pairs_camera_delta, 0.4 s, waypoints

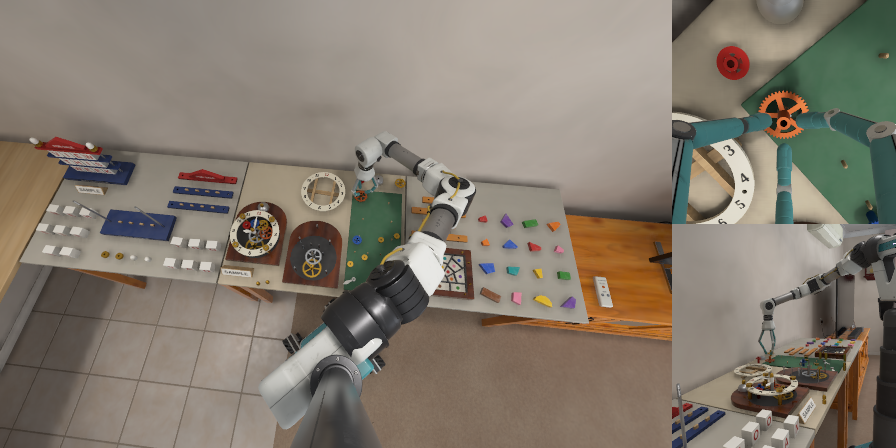R 116 -151 1310, 1 39 92, 26 89 -37, 28, tips 0 -20 200, 18 10 199, -17 10 200. Base. Head -39 67. Camera 1228, 0 -39 -92

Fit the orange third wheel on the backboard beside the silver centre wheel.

position x=+0 y=+12 z=+30 rotation rx=-0.1 ry=+0.0 rz=+0.0 grip=-1 thumb thumb_x=+0 thumb_y=+0 thumb_z=+0 index index_x=+1 index_y=+0 index_z=+0 middle middle_x=+0 middle_y=+0 middle_z=+0 | base forward=+0 left=+0 turn_left=+0.0
